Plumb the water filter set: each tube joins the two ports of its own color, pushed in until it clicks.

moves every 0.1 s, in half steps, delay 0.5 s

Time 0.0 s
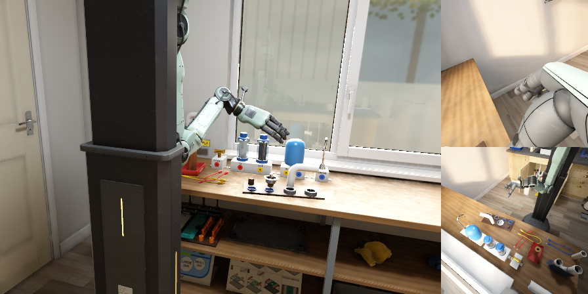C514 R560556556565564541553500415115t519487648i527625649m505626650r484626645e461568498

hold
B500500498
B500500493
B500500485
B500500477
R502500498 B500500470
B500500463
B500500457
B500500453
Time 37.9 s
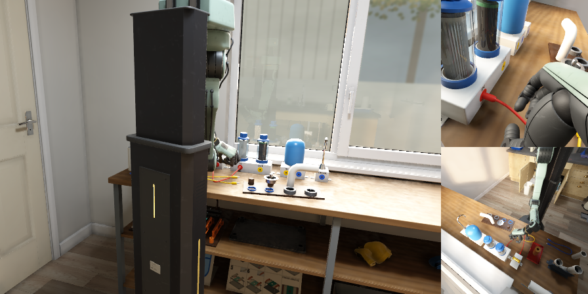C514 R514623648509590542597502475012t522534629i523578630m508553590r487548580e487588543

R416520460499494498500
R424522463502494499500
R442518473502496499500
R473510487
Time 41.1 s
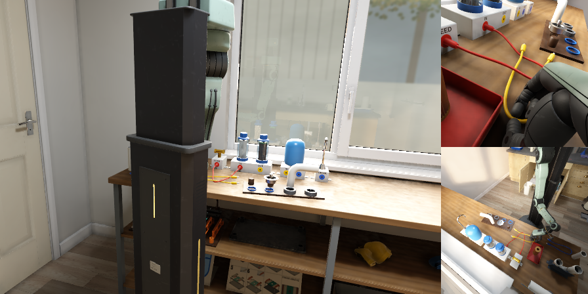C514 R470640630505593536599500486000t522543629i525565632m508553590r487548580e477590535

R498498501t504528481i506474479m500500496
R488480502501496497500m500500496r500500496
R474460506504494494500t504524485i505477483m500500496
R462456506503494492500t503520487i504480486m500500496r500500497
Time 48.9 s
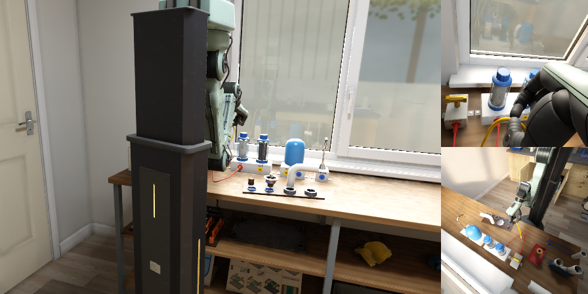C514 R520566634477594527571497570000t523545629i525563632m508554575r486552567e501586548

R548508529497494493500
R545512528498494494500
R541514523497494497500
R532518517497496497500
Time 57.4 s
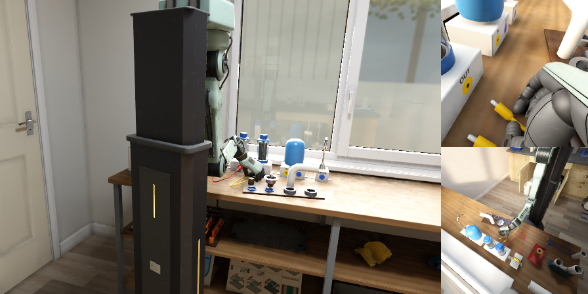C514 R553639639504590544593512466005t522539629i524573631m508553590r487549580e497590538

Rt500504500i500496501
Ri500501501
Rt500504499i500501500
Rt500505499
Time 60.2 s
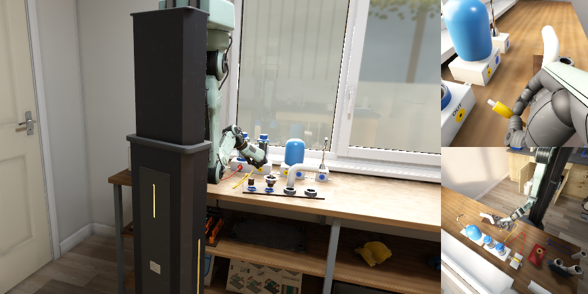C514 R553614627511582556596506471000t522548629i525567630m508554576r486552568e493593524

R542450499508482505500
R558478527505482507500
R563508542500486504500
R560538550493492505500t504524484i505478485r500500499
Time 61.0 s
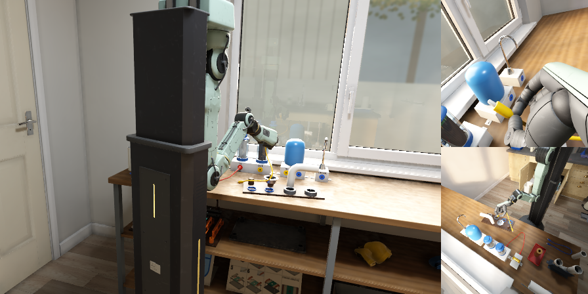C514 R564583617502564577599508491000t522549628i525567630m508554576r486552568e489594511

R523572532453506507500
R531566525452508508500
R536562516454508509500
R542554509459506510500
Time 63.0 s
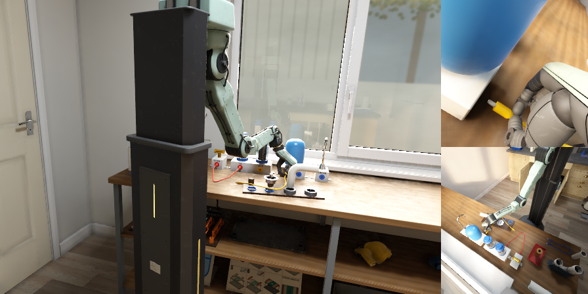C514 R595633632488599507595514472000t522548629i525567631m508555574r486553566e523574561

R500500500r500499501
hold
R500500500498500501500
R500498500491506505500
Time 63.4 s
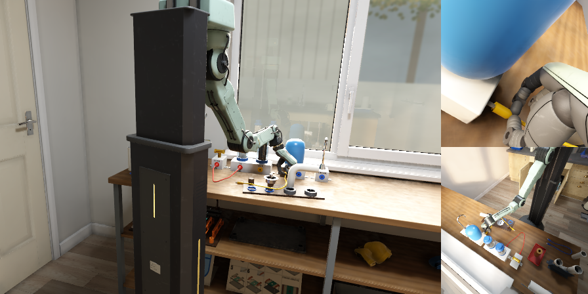C514 R595633634487599503594514469000t524548629i528567631m508554575r486552566e526570566

R500496500484514508500
R501496502481516507500t500515491i499487492
R500498500483514506500t500518489i499484490
R500496500491508504500t500520487i498482488
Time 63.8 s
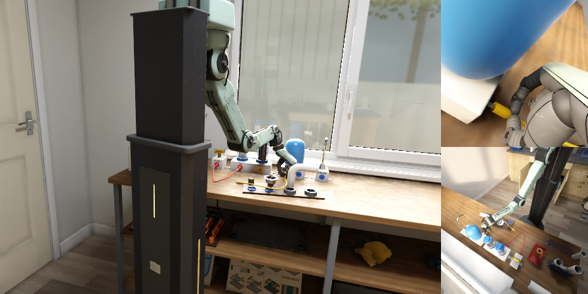C514 R595633634487599503594513469000t524548629i529567631m508554575r486552567e526570566

Rt500523485i497481487
hold
Rt503518489i503483490m500501499r500501499
Rt502514491i502487492
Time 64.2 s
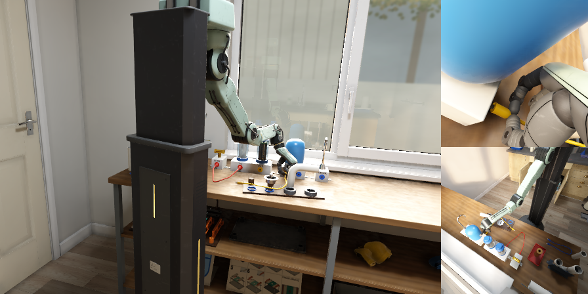C514 R595633634481598493590514459000t526548629i532566631m508554575r486552567e530562574

Rt503514492
Rm500500501
R500500500506496498500
R500500500509492496500r500499501
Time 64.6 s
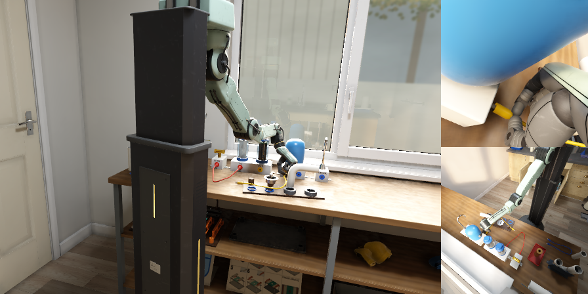C514 R595632634480598491589514456000t522548629i525567631m508554575r486552567e532558577

R499500498509492495500t503516491i503486492
R501500502509494495500t503514491i503487492
hold
R500500500502500499500m500499500
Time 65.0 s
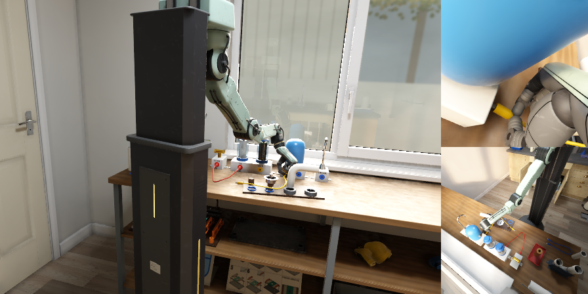C514 R595632634480598491589514456000t522548629i524567631m508555574r486552566e532558577

hold
hold
R506506498
R512510498
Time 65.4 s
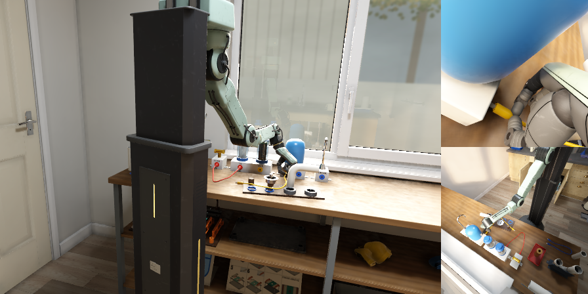C514 R595633634484599497592514462000t523548630i527567631m508555575r486552567e528565572

hold
R503502503
R500500504
R500498504
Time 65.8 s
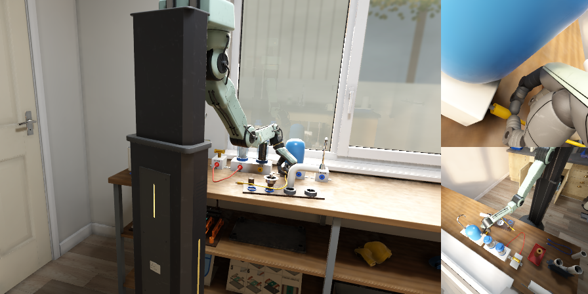C514 R595633634484599498592514462000t525548630i530566631m508554575r486552567e528565571

R502500506
R503500507
Rt500517490i498485491
Rt501520488i499482489
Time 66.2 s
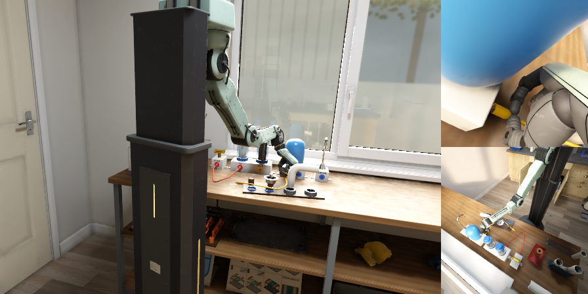C514 R597634634484599498592514462000t525548630i530566631m508554575r486552567e529564572

Rt502521487i500481488
Rt503518489i503483489m500500501
Rt503514492i503486492
Rt502512494i502489494r500500501
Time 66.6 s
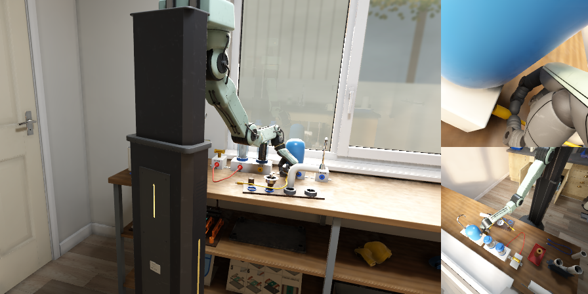C514 R597634635484599497591514462000t524548629i530567631m508554575r486552567e530563573

R502500506502500499500t502509495i502492495m500500502r500499502
R502498512504500499500t501506497i501495497m500499503r500499503
R503498514506500498500m500499505r500499504
R505496518506502498500t502505497m500499505r500499504
R503494520506502498500m500500504r500499504
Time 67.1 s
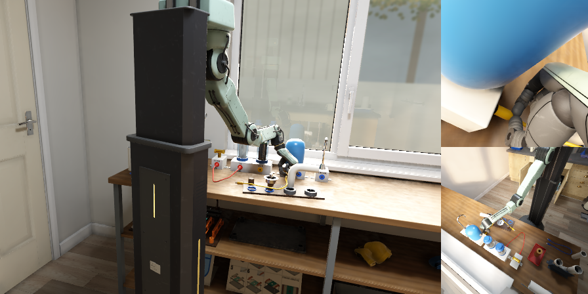C514 R597634636484599498592514462000t521548630i524567632m508554576r486552567e530563573

R503494520506500498500m500500503
R504494522506500498500m500500503r500499502
R504492522t506505497i501494497
R503492525t507506497m500500501
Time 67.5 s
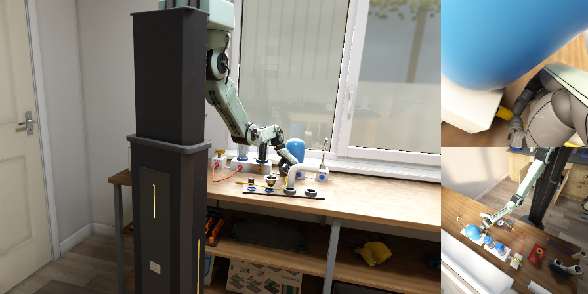C514 R598634637485599500592514463000t520549630i524568632m508553579r486550570e530563573

R503492525t508507496i502493496
R504492522i501492496
hold
R502494510t509509495i502491495m500500499
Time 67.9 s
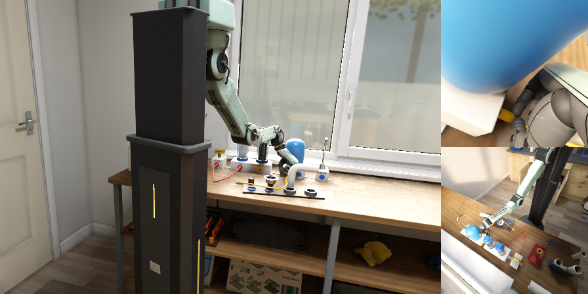C514 R598634638486599503591514462000t516549629i524567632m508552584r486549574e530563573

R500496500
R498500494502498499500
R497502493t508511494i502490494m500500499r500501499
R499500496
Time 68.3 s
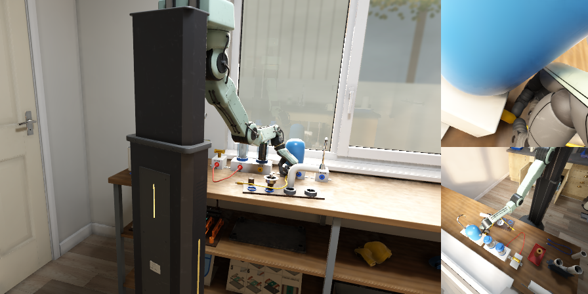C514 R598634639486599503591514461000t514549629i525567632m508552585r486549575e530562574

Rt505511494i501489493
R500500500t505512494i501488493m500500499
Rt505512493r500500499
R502502499t506513493i503487492m500500499
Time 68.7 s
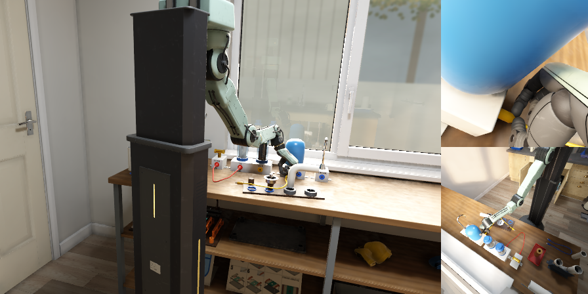C514 R598634638487599504592514462000t517549629i525567632m508552584r486549575e529565571

R502500506m500500498r500500498
R501498515t504514492i499486491
R502496521i493487491
R502496523t505515492
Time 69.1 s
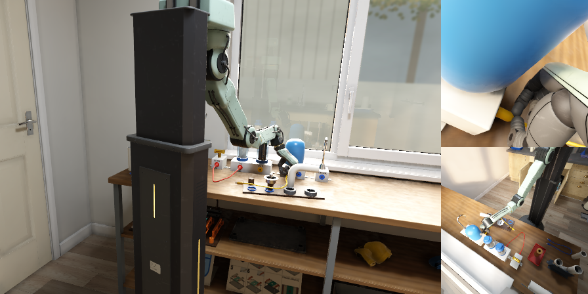C514 R598634637487599505592514463000t518549629i525567631m508552583r486550574e528566571

R502498523t507515492i496485490
R502498521t509515491i501483489
R503498520
Rt510516491i502481488
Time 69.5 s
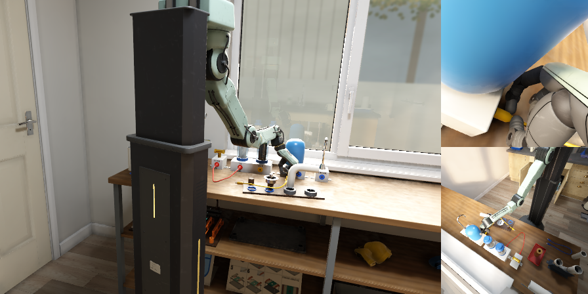C514 R598634637487599504591514462000t519549629i534566633m508552581r486550572e529565571

hold
Rt511517490i504481487m500501499r500501499
Rt511518489i504480486
hold
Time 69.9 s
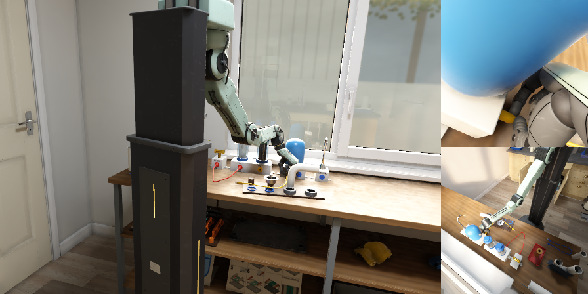C514 R598634638487599504591514462000t515551628i527567633m508552581r486550572e530563573

Rt511519488i504479485m500500499r500500499
R502500516t511520488i504478485
R501500513
R500500506t512521487i505477484m500500499
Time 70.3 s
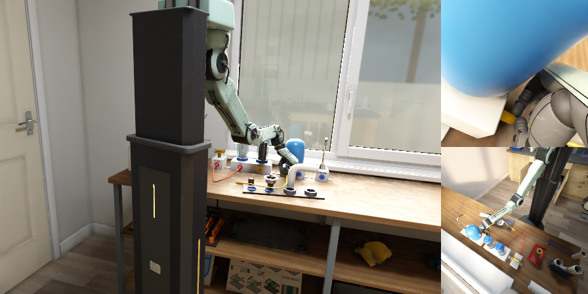C514 R598634639486599504591514462000t514551628i525567633m508553580r486550571e530562573

R499502503
R499502503
Rt512522486i505476483r500500499
Rt512523485i506476482m500500499
Ri506475482
Rt512524484i505475481r500501499
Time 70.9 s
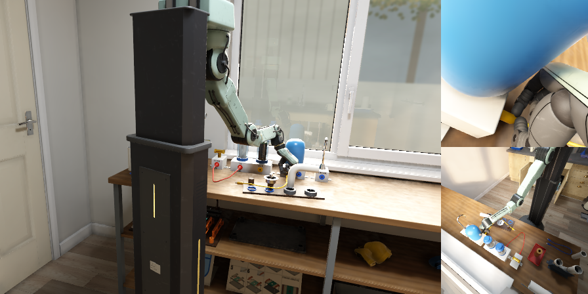C514 R598634639487599505592514462000t514551628i524567633m508553579r486550570e529563572

Ri506475481
Rt512520487i505478484m500500501r500500501
R496502501t508505495i502492492m500499505r500498505
Rt507489501i499507497m500498509r501497508
R497502499t504485500i498512498m500499509r501498508
R498498501t507483501i498513500m500501507r500499506
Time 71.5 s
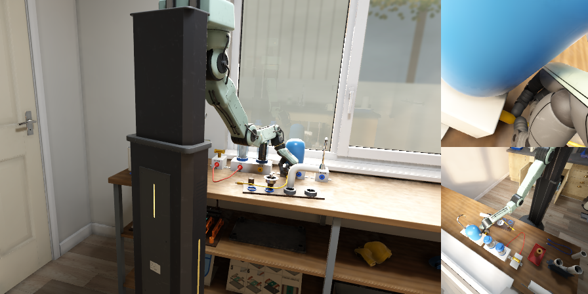C514 R598634639487599504592514462000t514551628i524566633m508553578r486550569e529564572

R499498503500500500500t507487501i499507501m500500503
Rt506494500m500501502
Rt501501500i500499500
Rt499503500
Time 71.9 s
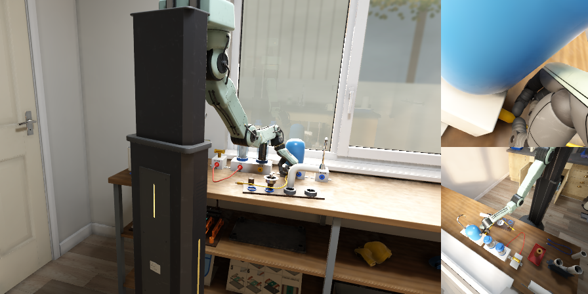C514 R598634638487599504592514462000t517546628i525569629m508551585r487549575e529564572

hold
R499500498
R498508494
R491518488
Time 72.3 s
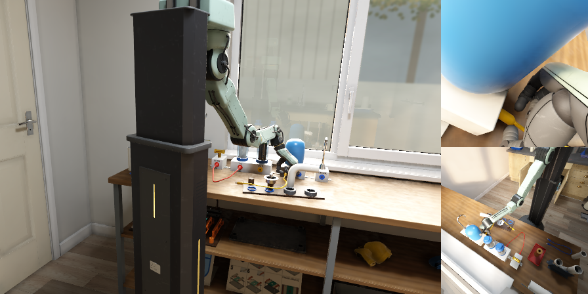C514 R598634638487599504592514462016t524531629i523579631m508552589r486548580e529564572

R491518488
R495508493
hold
R500500500
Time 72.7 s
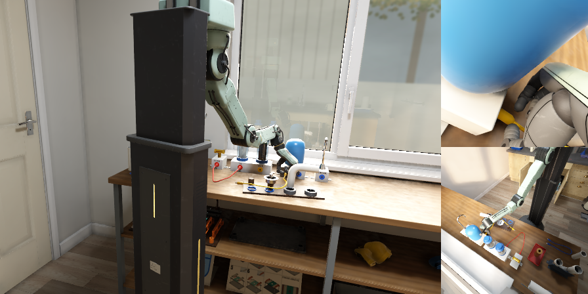C514 R598634638487599504592514462013t523534629i523578630m508553590r486548580e529565571

Rt500499500
Rt500502500i501496500
Rt500504500i501495500
Ri501495500
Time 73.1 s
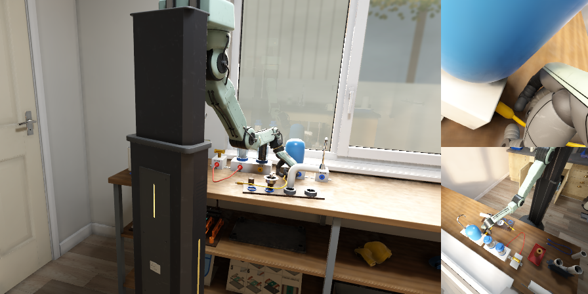C514 R596637636487599504592514462013t523534629i523578630m508553590r486548580e527567569

Rt499503500i500495500
Rt499502500i500495500
Rt499502500i500495500
Rt500502500i500495500
Rt500504500i500495500
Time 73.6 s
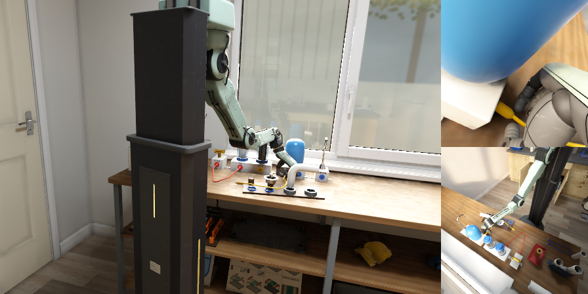C514 R596637636487599504592514462008t523536629i524574631m508553590r486548580e527567569

Rt501504500i501495500
Rt501505500i501495500
Rt501505500i501495499
Rt500505499i500495498
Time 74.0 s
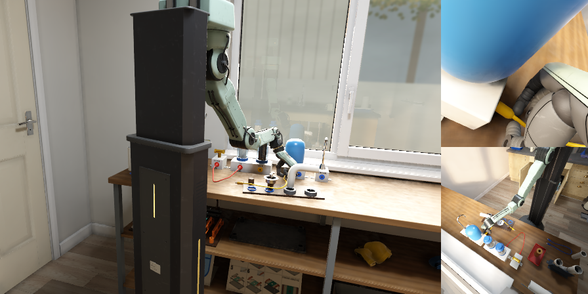C514 R596637636487599504592514462002t522539629i524568631m508553590r486548580e527567569

Rt501508496i501493496m500500499r500500499
Rt503518490i504483489m500500496r500501497
Rt504527483i506476482r500500496
Rt504528482i506475480m500500496
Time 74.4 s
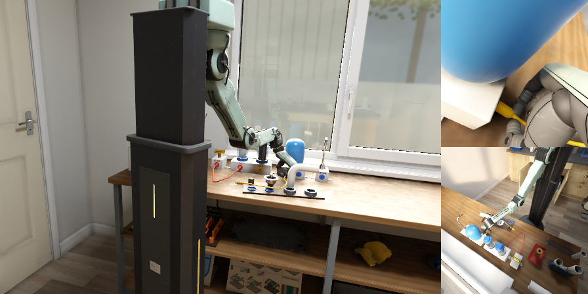C514 R596637636487599504592514462000t522542630i525564631m508553590r486548580e527567569

R500494500i506475481m500500496r500500497
R498482501m500500496r500500497
R498482501m500500496r500500497
Rm500500496r500501497
Rm500500496r500501497
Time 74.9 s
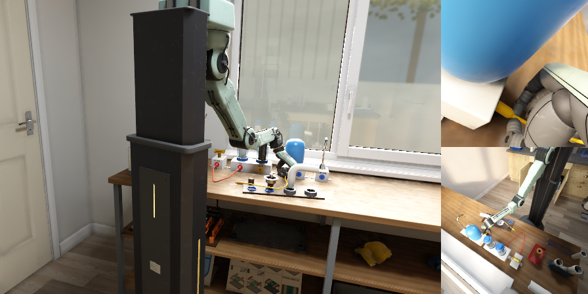C514 R596637636487599504592514462000t523544629i525563631m508553587r486549577e527567569

Rm500500497r500501497
Rm500500497r500501497
R500498504m500501497
R501496508r500501498
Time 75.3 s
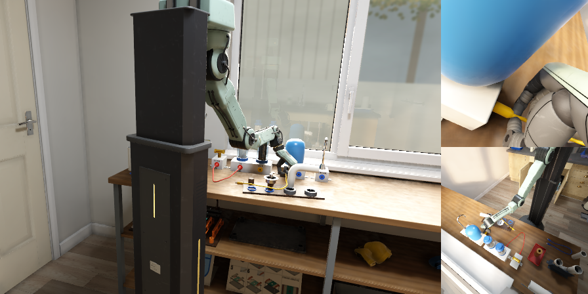C514 R596635636487599504591514462000t523545628i525563630m509553582r486548573e527567569

R502496510r500502499
R502496512t504526484
R504496516
R503496518
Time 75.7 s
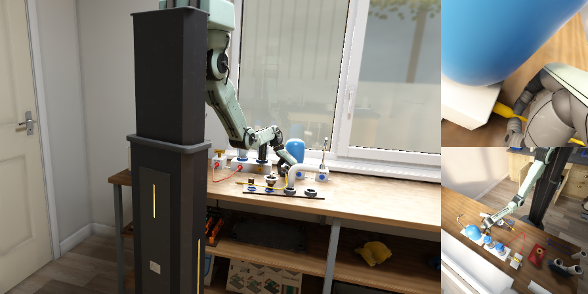C514 R596634636487599504591514462000t523545628i525563630m509553578r486550569e527567569

R503496520
R505496524
hold
hold
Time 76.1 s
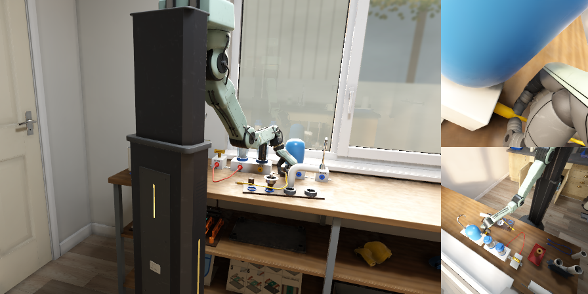C514 R596634636486599504591514462000t523545628i525563630m509554575r486551568e528566570

R505498524
R505502524
hold
hold
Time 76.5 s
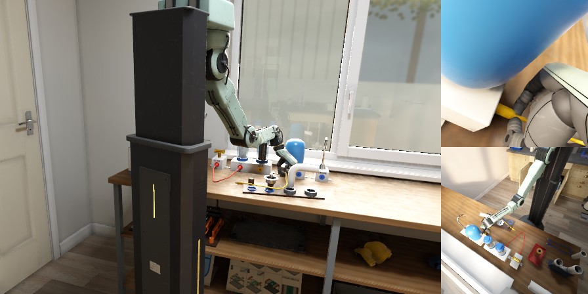C514 R597634637486599504591514462000t523545628i525563630m509554575r486552568e528565571

hold
R503500525
R503502525
hold
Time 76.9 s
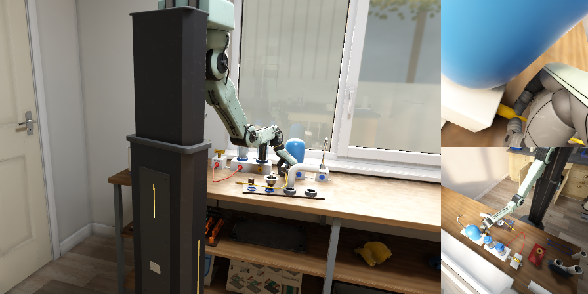C514 R597635637486599504591514462000t523545628i525563630m509554575r486552568e528565571

hold
hold
R503496520
R504496522
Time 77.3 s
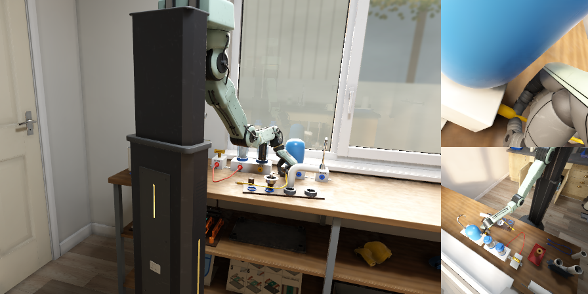C514 R597635637486599505591514462000t523545628i525563630m509554575r486552568e528565571

R502496516
R500498511
R500498504
R497498499
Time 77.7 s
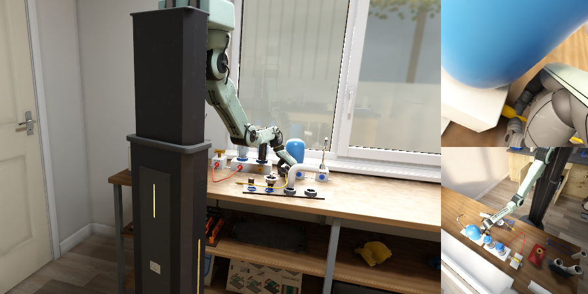C514 R597636638486599505591514462000t523545628i525563630m509554575r486552568e529564572

R498500501
hold
hold
R498500501t504525484i506476482
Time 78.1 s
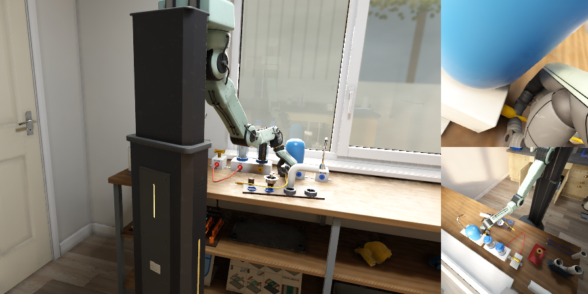C514 R597636638487599505591514462000t523545628i525563630m509554575r486552568e528565572

Rt502518489i504484488m500499503r500499502
R497500499t500502497i500501497m500498508r500497508
Rt499491501i498514501m499500510r500499508
R497500497t500489501i498515501m499500509r500497509
